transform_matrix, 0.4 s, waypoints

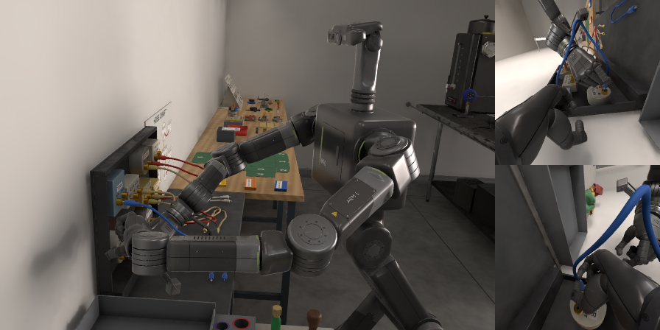R 606 69 929, 70 -19 -69, 26 97 0, 0, tips 17 36 106, 19 55 108, 7 45 63, -10 43 56, -22 42 51. L 653 157 1025, 70 -55 -46, 50 83 -25, 13, tips 17 -27 107, 17 -67 108, 6 -43 74, -10 -40 66, -21 -39 60. Base. Camera 586 1119 1513, -23 -93 -29, -97 22 4
right matrix: -0.666 0.261 0.698 0.606 0.181 0.965 -0.188 0.069 -0.723 0.001 -0.690 0.929; gripper: 0.000; thumb: 0.017 0.036 0.106; index: 0.019 0.055 0.108; middle: 0.007 0.045 0.063; ring: -0.010 0.043 0.056; little: -0.022 0.042 0.051
left matrix: -0.520 0.496 0.695 0.653 0.052 0.831 -0.554 0.157 -0.853 -0.252 -0.458 1.025; gripper: 0.013; thumb: 0.017 -0.027 0.107; index: 0.017 -0.067 0.108; middle: 0.006 -0.043 0.074; ring: -0.010 -0.040 0.066; little: -0.021 -0.039 0.060
base: 0.000 0.000 0.000

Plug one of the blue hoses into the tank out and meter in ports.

right matrix: -0.666 0.261 0.699 0.611 0.181 0.965 -0.188 0.067 -0.724 0.001 -0.690 0.930; thumb: 0.018 0.044 0.102; index: 0.020 0.047 0.103; ring: -0.010 0.044 0.056; little: -0.021 0.042 0.051
left matrix: -0.520 0.497 0.695 0.653 0.052 0.831 -0.554 0.157 -0.853 -0.252 -0.458 1.025; index: 0.017 -0.066 0.108; little: -0.021 -0.039 0.059
